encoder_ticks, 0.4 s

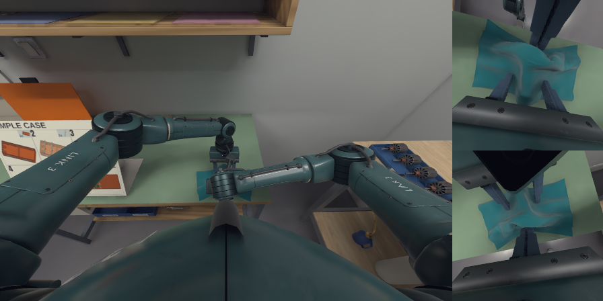R joints 64 15 -101 110 33 -89 102, 387 6 61, 46 0 -89, 0 -100 0, 2. L joints 78 4 -108 60 102 -77 -126, 463 7 41, -26 1 -97, 0 100 1, 60. Torso joints 470. Base. Head 0 48. Camera 108 0 576, 67 0 -74, 0 -100 0
2777,2218,904,3303,2425,1040,3204,2,2938,2091,816,2727,3209,1177,616,60,470,0,0,2048,2048,2594

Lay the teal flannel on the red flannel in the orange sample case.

2777,2218,904,3303,2425,1040,3204,0,2924,2087,813,2718,3200,1185,612,57,470,0,0,2048,2049,2594
